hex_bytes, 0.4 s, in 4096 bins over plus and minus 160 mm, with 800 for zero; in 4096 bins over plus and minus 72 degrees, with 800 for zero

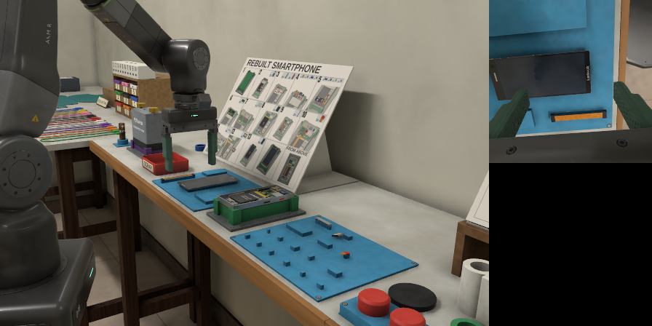R -117 277 1004, 0 100 -1, -86 0 -52, 92. Camera 333, 0 27 96, 100 0 0

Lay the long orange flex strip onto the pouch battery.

5738518C18008008002A2
